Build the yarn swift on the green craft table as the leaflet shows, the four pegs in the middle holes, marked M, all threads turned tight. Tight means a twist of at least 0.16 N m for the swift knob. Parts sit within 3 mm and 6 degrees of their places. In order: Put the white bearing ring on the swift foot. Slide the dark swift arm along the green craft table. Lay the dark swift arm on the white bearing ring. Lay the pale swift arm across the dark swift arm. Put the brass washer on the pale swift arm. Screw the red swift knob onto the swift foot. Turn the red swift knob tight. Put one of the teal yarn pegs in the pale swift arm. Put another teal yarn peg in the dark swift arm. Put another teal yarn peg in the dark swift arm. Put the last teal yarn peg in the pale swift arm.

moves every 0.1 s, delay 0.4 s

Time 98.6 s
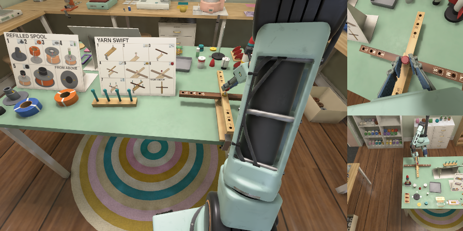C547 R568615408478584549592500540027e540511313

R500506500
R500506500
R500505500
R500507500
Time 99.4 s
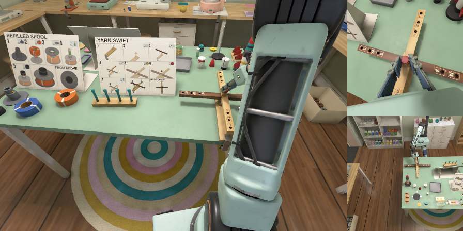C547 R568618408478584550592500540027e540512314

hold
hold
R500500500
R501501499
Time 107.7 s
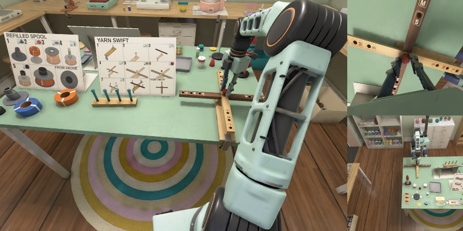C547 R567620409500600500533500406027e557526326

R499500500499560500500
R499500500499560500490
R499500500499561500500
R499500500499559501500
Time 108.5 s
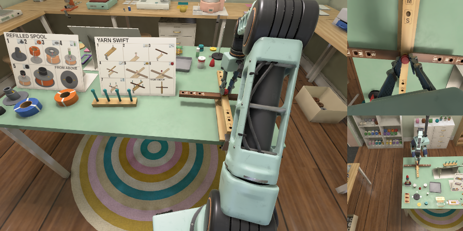C547 R567620409500600501401500487027e545524328

R499501500499559500500
R499501500499561500500
R499501500499559500500
R499501500499560500500
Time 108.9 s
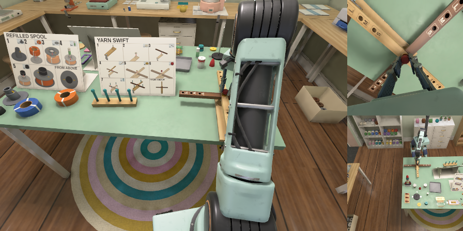C547 R567620409500600500427500569027e540525330

R499501500499561500500
R499501500499561500500
R499501500498559500500
R499501500498559500500
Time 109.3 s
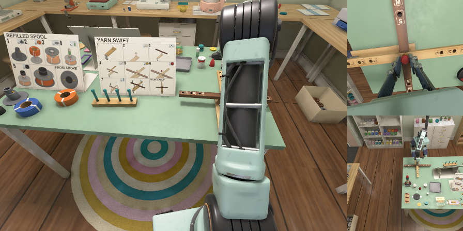C547 R567620409499600501508499600027e534526332

R499501500499552500510
R499501500500510501500
R500501500500465501500
R503500499500444500500
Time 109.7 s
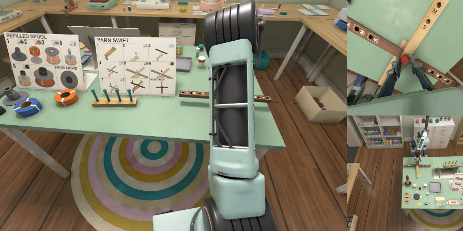C547 R567620409500600500583500556027e529528334

R501500500501441500500
R500500500501440500500
R500499500501440500500
R500499500500440500500
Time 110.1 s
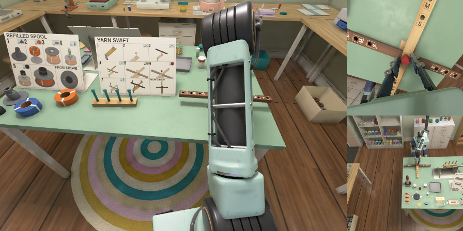C547 R567621409499600500581501559037e528528334

R500500500500441500500
R500500500501440501500
R500500499501441501500
R501500500501440500500
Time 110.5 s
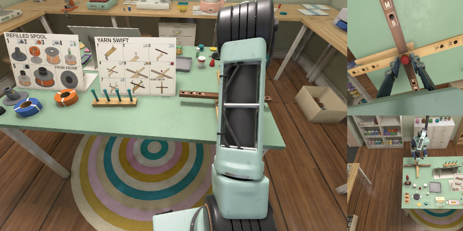C547 R567621409500600500505500600037e534526332

R500500500501440500500
R500500500500439500500
R500500500500441500500
R500500500501441500500
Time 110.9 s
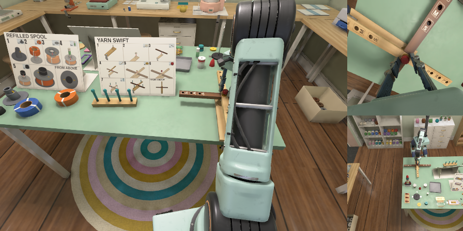C547 R567621409499600500425499566037e539525330

R500499500501441500500
R500499500501441500500
R500500500500441500500
R501500500500441500500
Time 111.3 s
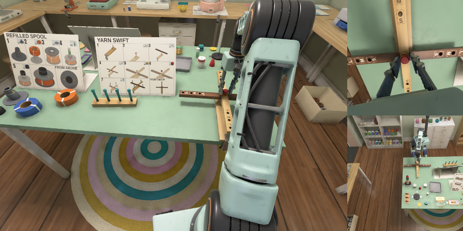C547 R567621409500600500402500482037e545525329

R500500500501439500500
R500500500501440501500
R500500500501441501500
R500500500501441500500
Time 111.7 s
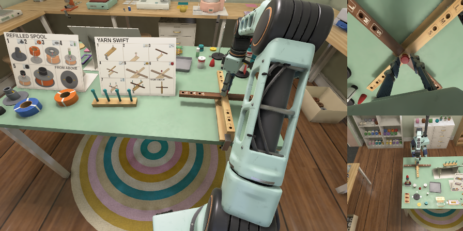C547 R567620409500600500451500413037e550525328

R500500500501444500500
R500500500500465500500
hold
hold
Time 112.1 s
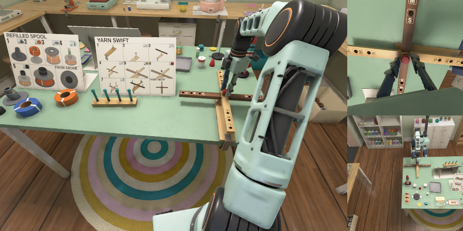C547 R567621409499600500538501408037e556526326

hold
R500500500500525500482
R500499500500549500500
R500499500500558499500
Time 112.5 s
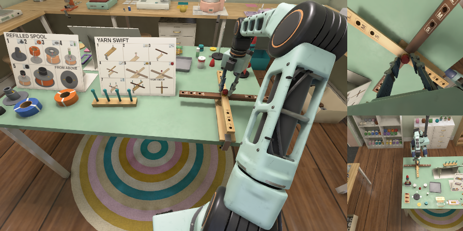C547 R567621409500600500573500432037e560527326

R500500500499560499500
R500500500499560500500
R500500500500559500500
R500500500499560500500
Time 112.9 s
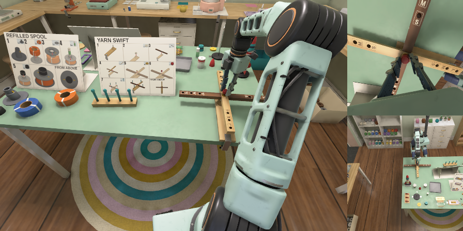C547 R567620409500600500534501406027e558526326

R500500500499559500500
R500500500499560500500
R500500500499560500500
R500500500499559500500
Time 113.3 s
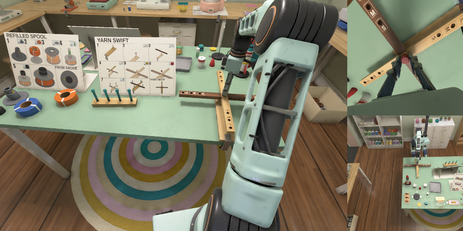C547 R567620409500600501448501415027e551524327

R500500500499559500500
R500500500500560500500
R500501500500559500500
R500501500500560500500
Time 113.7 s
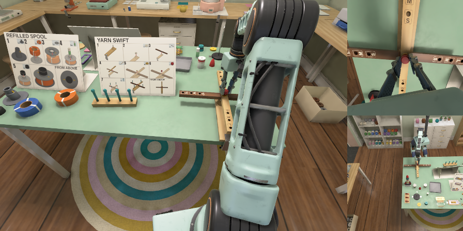C547 R567620409500600500401500487027e546524328

R500501500499560500500
R500501500499560500500
R500501500499560500500
R500501500500560500500
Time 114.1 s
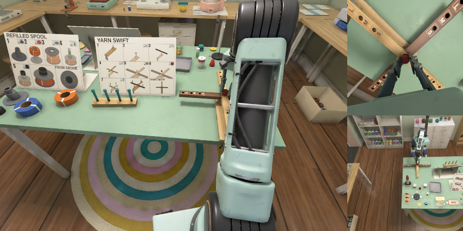C547 R567620409500600501428500569027e540524330

R500501500499560500500
R500501500499560500500
R500501500499559500500
R500501500499560500500
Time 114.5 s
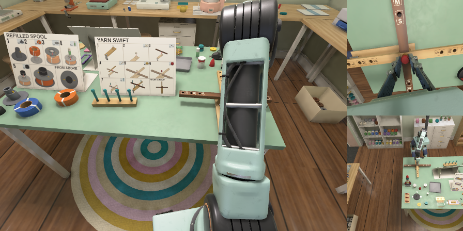C547 R567620409500600501508499600027e535526332

R500501500499552500510
R500501500499511500500
R500501500500466500500
R501500500500444500500
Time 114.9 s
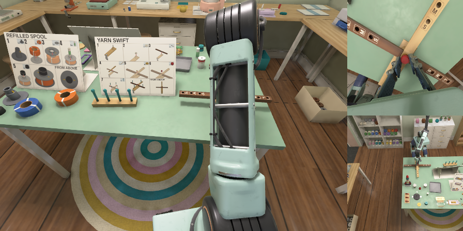C547 R567620409499600501583500556027e529528334

R500499499500440500500
R500500500501440500500
R500499500501441500500
R500499500500441500500
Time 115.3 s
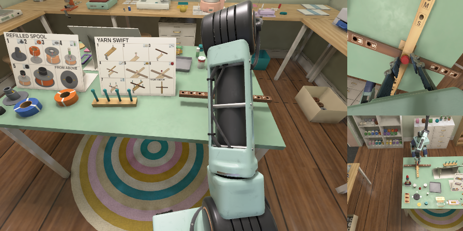C547 R567621409500600501581500559037e528528334

R500500500500440500500
R500500500501440500500
R500500500501440500500
R500500500500440500500
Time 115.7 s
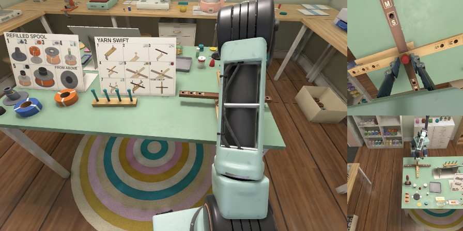C547 R567621409500600500505500600037e534526332

R500500500500441500500
R500499500500440500500
R500500500500440500500
R500500500500440500500
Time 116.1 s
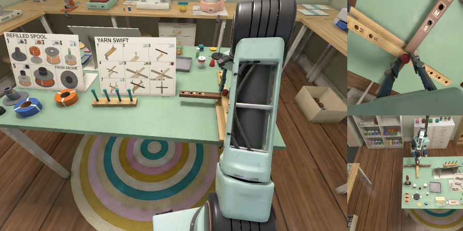C547 R567621409500600501425500566037e539524330

R500500500500441500500
R500500500501441500500
R500500500501441500500
R500499500500441500500
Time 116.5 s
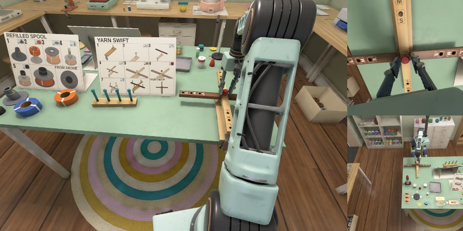C547 R567621409500600500402500482037e545524329

R500500500500441500500
R500501500500441500500
R500500500500440500500
R500500500501441500500
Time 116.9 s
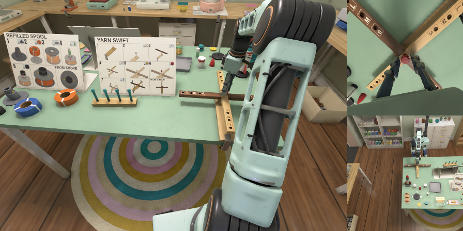C547 R567620409500600501452501412037e551524327

R501500500501445500500
R501499500500466500500
R500500500500488500500
hold
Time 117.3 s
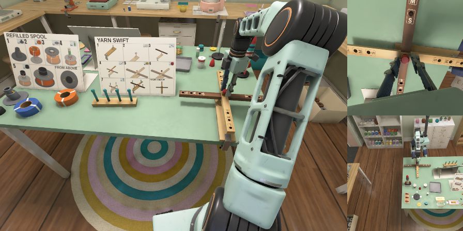C547 R567621409500600500539500408037e556525326

R500500500
R500500500500504500481
R500500500499525501500
R500500500499547501500
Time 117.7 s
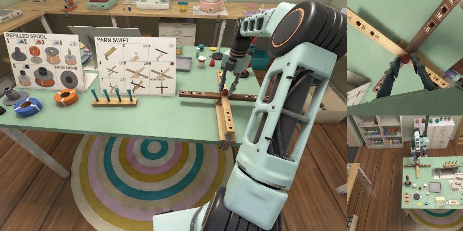C547 R567621409500600501573500432037e560526325

R500500500499558500500
R500500500499560499500
R500500500499560499500
R500500500499559500500
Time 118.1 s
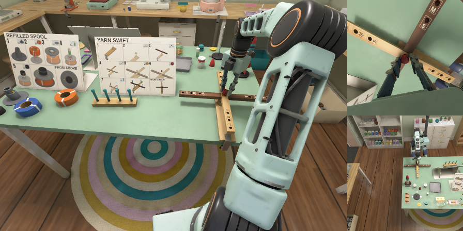C547 R567621409499600500554500416027e559526326

R500500500499560500500
R500501500499560500500
R500501500499559500500
R500501500499559500500
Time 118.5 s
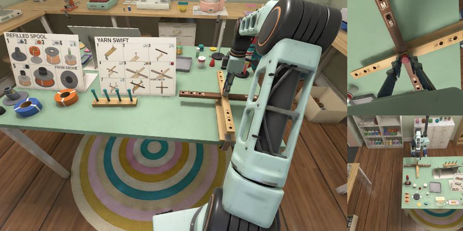C547 R567621409500600500468500405027e553525327

R500501500499560500500
R500501500499559500500
R500501500499559500500
R500501500499560500500
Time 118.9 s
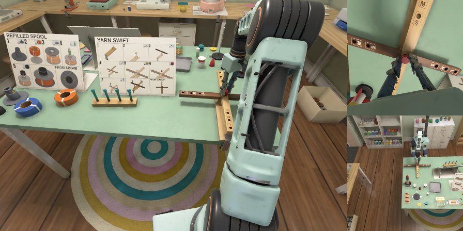C547 R567621409500600501406500466027e547524328

R500501500499560500500
R500501500499560500500
R500501500499559499500
R500501500499559499500
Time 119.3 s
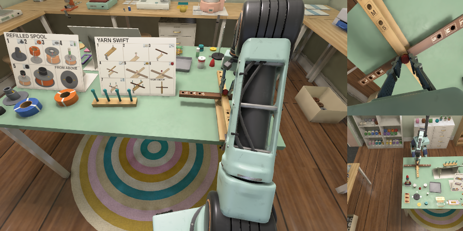C547 R567620409500600500414500551027e542525330

R500501500499561499500
R500501500499561500500
R500501500499559500500
R500501500499559500500
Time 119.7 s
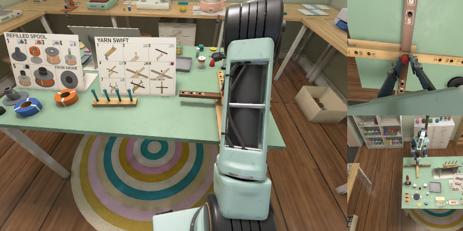C547 R567620409500600500486500599027e536526332

R500501500499560500500
R500501500499552500510
R500501500499511500509
R500501500499466500500
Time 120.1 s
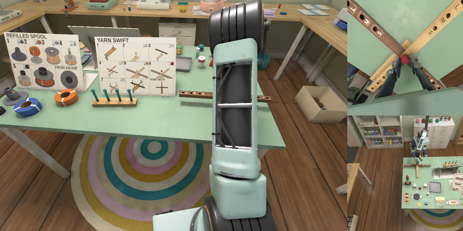C547 R567620409499600501568500573027e531527333

R501500500500444500500
R500499500501440500500
R500500500501441501500
R500500500500440501500
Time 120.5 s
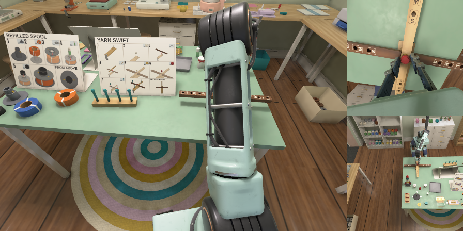C547 R567621409500600500592500540037e527529335

R500500500500440500500
R500499500501441500500
R500499500501442500500
R501500500500441501500
